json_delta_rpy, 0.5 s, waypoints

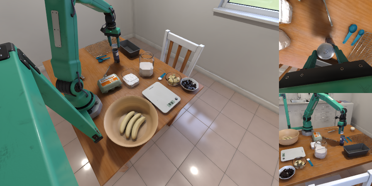R 409 277 921, -1 0 -100, -55 83 0, 56. Camera 29 -463 1330, 41 47 -79, 76 -65 0

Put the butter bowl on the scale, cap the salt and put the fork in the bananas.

{"arm": {"position": {"x": 9.1, "y": 29.9, "z": -7.5}, "rotation": {"roll": 0.4, "pitch": -0.3, "yaw": 2.5}, "grip": 0.41}}
